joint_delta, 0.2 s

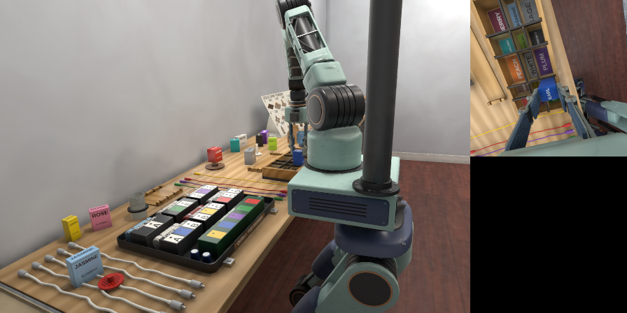R joints 47 39 -21 100 19 45 17, 260 -454 874, 0 0 -100, -100 8 0, 39. Torso joints 343. Base. Camera -122 798 1235, 46 -84 -28, -88 -46 -7

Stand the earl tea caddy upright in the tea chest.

R506519509504509477493494 B500500500
